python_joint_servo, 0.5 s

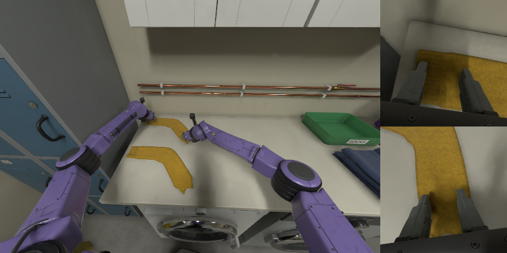R joints 84 3 87 62 56 49 12, 659 144 20, 52 49 -70, 68 -73 0, 39. L joints 75 42 111 52 -100 -64 -143, 761 419 20, 61 9 -79, 14 -99 0, 49. Torso joints 694. Base. Head 11 40. Camera 132 17 542, 75 15 -64, 20 -98 0
right.servo_j([1.469, 0.044, 1.520, 1.081, 0.978, 0.850, 0.218])
right.gripper.move(0.039)
left.servo_j([1.313, 0.729, 1.934, 0.904, -1.738, -1.125, -2.496])
left.gripper.move(0.049)
torso.move(0.694)
base.move(0.000, 0.000, 0.000)
head.move(0.200, 0.700)

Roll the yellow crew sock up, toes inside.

right.servo_j([1.469, 0.033, 1.518, 1.062, 0.991, 0.859, 0.199])
right.gripper.move(0.034)
left.servo_j([1.312, 0.723, 1.933, 0.889, -1.738, -1.116, -2.506])
left.gripper.move(0.044)
